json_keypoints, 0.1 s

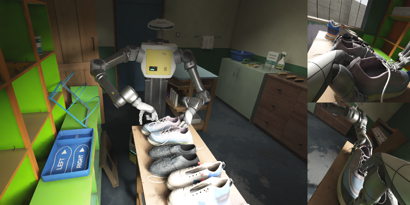R 649 -86 274, 7 10 -99, 6 99 10, 59, tips 10 0 134, 16 102 135, 7 47 80, -11 43 71. L 647 78 237, 7 -77 -64, -100 -7 -2, 66, tips 12 -7 134, 28 -89 135, 9 -90 135, -10 -93 131. Base. Camera 1611 -123 869, -90 6 -43, 4 100 5
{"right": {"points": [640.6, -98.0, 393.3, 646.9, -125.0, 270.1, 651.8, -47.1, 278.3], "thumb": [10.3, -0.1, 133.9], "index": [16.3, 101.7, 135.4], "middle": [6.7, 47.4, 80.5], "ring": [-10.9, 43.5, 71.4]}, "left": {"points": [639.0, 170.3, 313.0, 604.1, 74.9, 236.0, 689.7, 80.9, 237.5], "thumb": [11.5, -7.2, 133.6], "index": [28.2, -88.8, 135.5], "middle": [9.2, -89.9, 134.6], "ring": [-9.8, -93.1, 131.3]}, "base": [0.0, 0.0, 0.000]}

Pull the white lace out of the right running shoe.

{"right": {"points": [643.2, -85.8, 391.6, 647.8, -124.8, 271.6, 653.0, -46.8, 271.9], "thumb": [10.2, 0.0, 133.9], "index": [16.5, 102.0, 135.1], "middle": [6.7, 47.6, 80.1], "ring": [-10.9, 42.9, 71.1]}, "left": {"points": [639.5, 174.8, 294.6, 610.5, 80.7, 217.3, 681.4, 85.7, 217.3], "thumb": [16.6, -57.5, 121.6], "index": [23.2, -58.7, 129.2], "middle": [6.0, -70.7, 131.5], "ring": [-11.0, -86.4, 131.3]}, "base": [0.0, 0.1, 0.000]}
